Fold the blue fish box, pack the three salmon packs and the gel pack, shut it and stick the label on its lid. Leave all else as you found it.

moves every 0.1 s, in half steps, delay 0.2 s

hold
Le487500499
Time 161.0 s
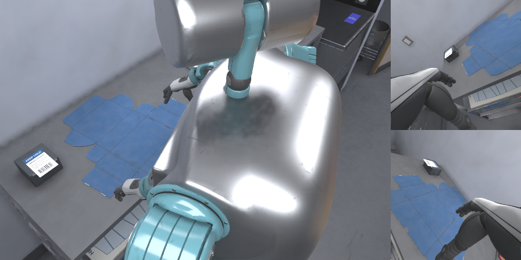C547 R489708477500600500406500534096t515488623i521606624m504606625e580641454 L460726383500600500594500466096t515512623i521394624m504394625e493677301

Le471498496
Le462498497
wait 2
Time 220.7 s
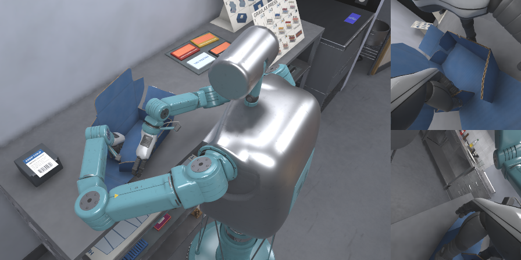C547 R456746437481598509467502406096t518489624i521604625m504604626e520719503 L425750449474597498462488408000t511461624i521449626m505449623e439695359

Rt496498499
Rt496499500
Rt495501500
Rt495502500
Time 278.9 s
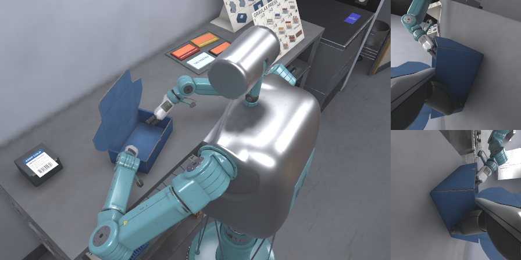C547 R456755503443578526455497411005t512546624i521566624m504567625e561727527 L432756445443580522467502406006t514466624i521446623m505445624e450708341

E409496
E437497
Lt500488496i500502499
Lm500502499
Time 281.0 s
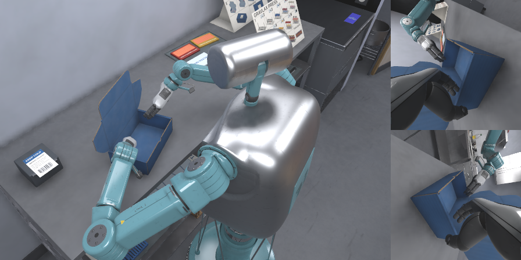C547 R458737501450584519460497408049t514521623i521585625m504584625e555719531 L433740442447583520469503405041t514482624i521426625m505426625e448702339

R533474531481558497500i500496500m500496500 L520460417502498471500
R531484530483558498500i500496500m500496500 L509472407502498471500
R532484533483558498500i500495500m500495500 L495476404503496470500
R533486536483558498500i500495500m500496500 L471478410505496469500
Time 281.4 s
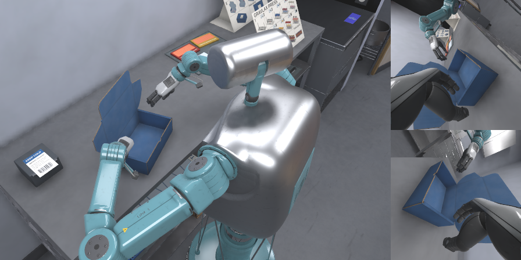C547 R465729508463590524428488432051t515517624i521584625m504582625e559717534 L437728427465592519471509405045t515484625i521423625m505423625e451689327

R534488539482558499500i500495500 L453480414505496469500
R535492544482558499500 L444480415504496471500
R537496549483558498500 L444482418504496471500
R539500555483558498500e519510494 L452482429505498473500
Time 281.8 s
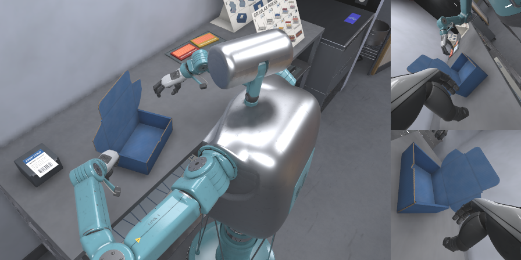C547 R473726516475593525406482471046t515517624i521578625m504577625e566718535 L431723408486597522477518404045t515484625i521423625m505423625e462678313

R539502558483558498500e519510494 L461486442504498480500
R541502559483558498500 L477494467502498488500
R541500559483558498500 L492498489
R540502560483558498500 L500502500498500499500
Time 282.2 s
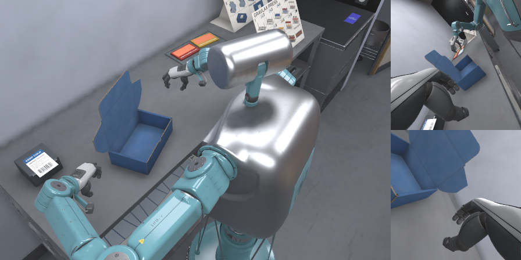C547 R482726528486597521403483516045t515517625i521577625m504577625e571720534 L422720393502597525483525405045t515484625i521423625m505423625e465675310

R540502560483558498500
R541502559484558496500
R541502559484556496500
R541502559483556498500
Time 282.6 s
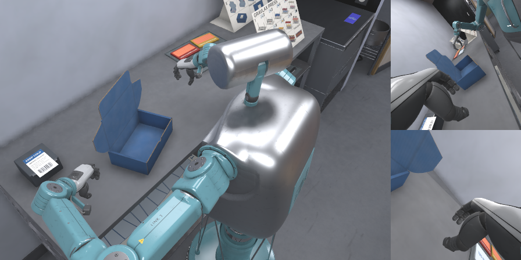C547 R491727540495599512419489557045t515517625i521577625m504577625e574720534 L422720393503597525483525405045t515484625i521423625m505423625e465675311

R539502555485552499500
R523500533492532498500
R508500511498512499500
hold
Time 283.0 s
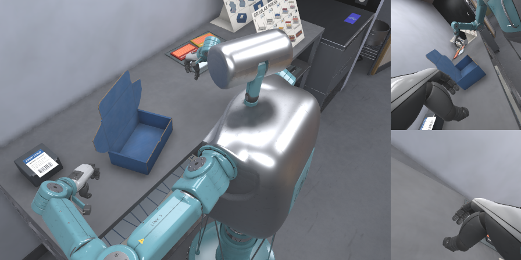C547 R500727552499600501447499585045t515517625i521577625m504577625e574720534 L422720393503597525483525405045t515484625i521423625m505423625e465675311

hold
R500500500
hold
hold
R502498501 L499500497
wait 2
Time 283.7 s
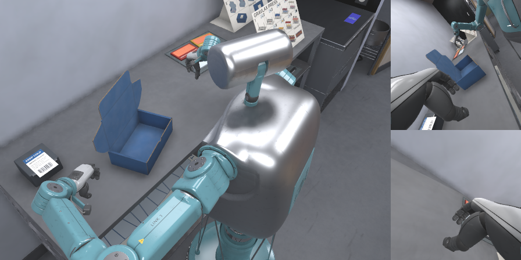C547 R500727552499600501449499586045t515517625i521577625m504577625e573720534 L422720393503597525483525405045t515484625i521423625m505423625e465675311

L500502500
hold
B499497503
B497488513
